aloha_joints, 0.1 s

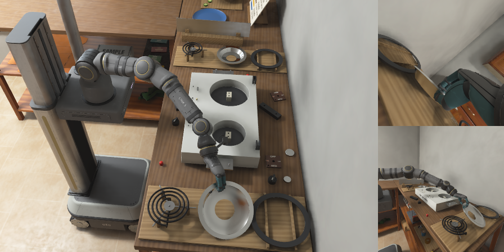R joints 9 74 -49 51 -9 22 68, 610 -427 94, 15 -39 -91, 33 -85 42, 0, tips 14 36 101, 17 46 104, 4 47 104. Torso joints 569. Base. Camera 573 -1089 1140, -7 67 -74, 99 10 0
[0.159, 1.299, -0.856, 0.885, -0.156, 0.380, 1.183, 0.00, 0.014, 0.036, 0.101, 0.017, 0.046, 0.104, 0.004, 0.047, 0.104, 0.569, 0.000, 0.000, 0.000]

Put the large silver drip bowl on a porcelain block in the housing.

[0.024, 1.284, -1.057, 1.015, -0.187, 0.299, 1.321, 0.00, 0.016, 0.054, 0.093, 0.016, 0.026, 0.094, 0.004, 0.037, 0.100, 0.569, 0.000, 0.000, 0.000]
